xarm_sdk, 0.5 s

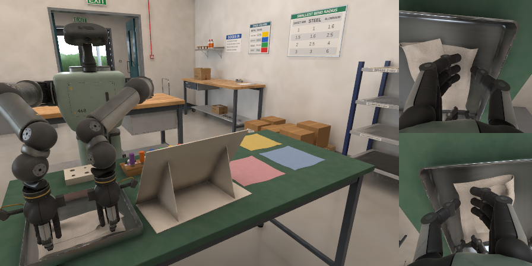R 678 -155 40, -5 0 -100, -99 -15 4, 19, tips 0 -19 145, 23 18 146, 0 18 147, -23 17 146. L 656 12 34, -2 0 -100, 99 13 -2, 18, tips 0 19 145, 23 -17 147, 0 -17 146, -23 -17 146. Base. Camera 1372 21 537, -88 36 -30, 38 92 0
right.set_servo_cartesian([677.9, -154.5, 40.3, 177.5, 0.6, -81.6])
right.set_gripper_position(127)
right.move_thumb(0.0, -18.9, 144.8)
right.move_index(23.0, 17.6, 146.2)
right.move_middle(0.0, 17.7, 146.6)
right.move_ring(-23.0, 17.5, 146.4)
left.set_servo_cartesian([656.4, 12.4, 34.3, -178.6, -0.1, 97.6])
left.set_gripper_position(124)
left.move_thumb(0.0, 18.9, 144.7)
left.move_index(23.0, -17.1, 146.5)
left.move_middle(0.0, -17.3, 146.3)
left.move_ring(-23.0, -17.4, 146.5)
base.move(0.0, 0.0, 0.0)

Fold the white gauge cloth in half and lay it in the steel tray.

right.set_servo_cartesian([670.8, -155.0, 60.5, 178.5, 0.3, -81.6])
right.set_gripper_position(211)
right.move_thumb(0.0, -25.9, 144.8)
right.move_index(23.0, 24.6, 146.3)
right.move_middle(0.0, 24.8, 146.7)
right.move_ring(-23.0, 24.3, 146.4)
left.set_servo_cartesian([657.5, 11.3, 53.5, -179.0, -0.1, 97.5])
left.set_gripper_position(210)
left.move_thumb(0.0, 25.9, 144.7)
left.move_index(23.0, -24.4, 146.6)
left.move_middle(0.0, -24.5, 146.3)
left.move_ring(-23.0, -24.3, 146.5)
